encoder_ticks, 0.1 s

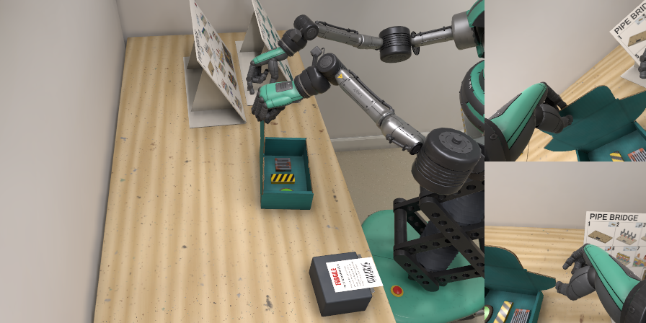R joints 62 11 -37 70 42 -65 42, 671 9 195, -1 53 -85, 100 1 0, 17, tips 15 24 124, 15 69 125, 6 44 74, -10 40 66, -22 39 60. L joints 105 48 -97 100 48 -69 75, 627 192 255, 24 5 -97, -95 -21 -24, 0, tips 15 -36 124, 16 -54 126, 6 -43 74, -10 -40 66, -21 -39 60. Torso joints 270. Base. Camera 499 1038 1001, 14 -67 -73, -97 -23 2
2757,2169,1627,2839,2530,1306,2527,17,15,24,124,15,69,125,6,44,74,-10,40,66,-22,39,60,3248,2589,940,3190,2593,1258,2899,0,15,-36,124,16,-54,126,6,-43,74,-10,-40,66,-21,-39,60,270,0,0,2048

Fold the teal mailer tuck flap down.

2757,2169,1627,2840,2530,1306,2527,17,15,25,124,16,70,126,6,44,74,-10,40,66,-21,39,60,3247,2592,939,3196,2585,1258,2905,0,15,-41,124,17,-51,125,6,-43,75,-10,-40,66,-21,-39,60,270,0,0,2048
